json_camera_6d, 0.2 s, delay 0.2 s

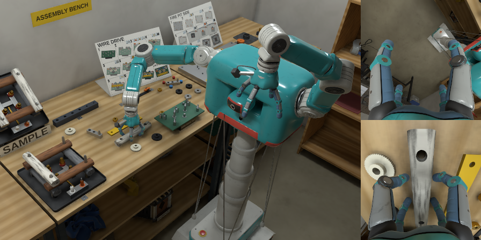R -237 69 1870, -6 78 62, -6 -63 78, 65, tips 0 -39 123, 39 0 123, 0 40 123, -39 0 123. L 237 -48 1162, -7 79 61, -73 -46 50, 126, tips 0 73 123, 73 0 123, 0 -73 123, -73 0 123. Base. Camera 1240, 6 -79 -62
{"right": {"position": [-0.237, 0.069, 1.870], "rotation": [-0.996, -0.007, -0.087, -0.064, -0.626, 0.777], "gripper": 0.065, "thumb": [0.000, -0.039, 0.123], "index": [0.039, 0.000, 0.123], "middle": [0.000, 0.040, 0.123], "ring": [-0.039, 0.000, 0.123]}, "left": {"position": [0.237, -0.048, 1.162], "rotation": [-0.677, 0.416, -0.606, -0.733, -0.457, 0.505], "gripper": 0.126, "thumb": [0.000, 0.073, 0.123], "index": [0.073, 0.000, 0.123], "middle": [0.000, -0.073, 0.123], "ring": [-0.073, 0.000, 0.123]}, "base": [0.000, 0.000, 0.000]}

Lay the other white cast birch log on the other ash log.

{"right": {"position": [-0.238, 0.069, 1.869], "rotation": [-0.996, -0.008, -0.087, -0.063, -0.626, 0.777], "gripper": 0.055, "thumb": [0.000, -0.034, 0.123], "index": [0.034, 0.000, 0.123], "middle": [0.000, 0.034, 0.123], "ring": [-0.033, 0.000, 0.123]}, "left": {"position": [0.237, -0.048, 1.162], "rotation": [-0.677, 0.417, -0.606, -0.733, -0.457, 0.505], "gripper": 0.126, "thumb": [0.000, 0.073, 0.123], "index": [0.073, 0.000, 0.123], "middle": [0.000, -0.073, 0.123], "ring": [-0.073, 0.000, 0.123]}, "base": [0.000, 0.000, 0.000]}
